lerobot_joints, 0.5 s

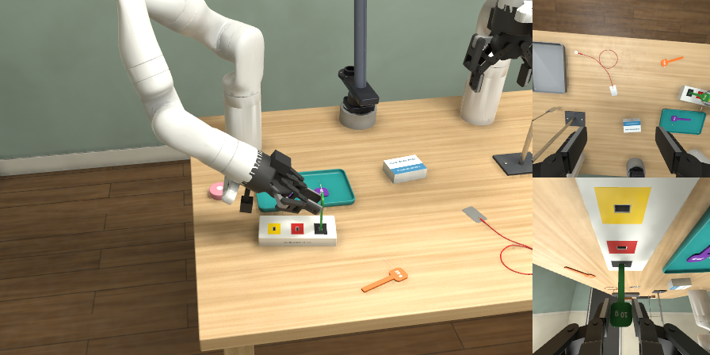R joints -54 51 -34 123 -48 38 -30, 427 -260 103, 19 80 -56, -97 23 -1, 29. L joints 66 27 56 76 158 -88 -13, 452 79 335, 0 0 -100, 0 -100 0, 85. Camera 1242 -513 799, -78 16 -60, 21 98 -1
{"right_j1.pos": -54.3, "right_j2.pos": 51.3, "right_j3.pos": -34.2, "right_j4.pos": 123.4, "right_j5.pos": -48.4, "right_j6.pos": 37.9, "right_j7.pos": -29.9, "right_grip.pos": 34, "left_j1.pos": 66.3, "left_j2.pos": 27.2, "left_j3.pos": 56.1, "left_j4.pos": 76.3, "left_j5.pos": 157.6, "left_j6.pos": -87.9, "left_j7.pos": -12.5, "left_grip.pos": 100}

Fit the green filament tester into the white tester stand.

{"right_j1.pos": -54.2, "right_j2.pos": 52.9, "right_j3.pos": -34.1, "right_j4.pos": 123.4, "right_j5.pos": -48.7, "right_j6.pos": 36.6, "right_j7.pos": -28.7, "right_grip.pos": 0, "left_j1.pos": 66.3, "left_j2.pos": 27.3, "left_j3.pos": 56.1, "left_j4.pos": 76.2, "left_j5.pos": 157.6, "left_j6.pos": -87.9, "left_j7.pos": -12.5, "left_grip.pos": 100}
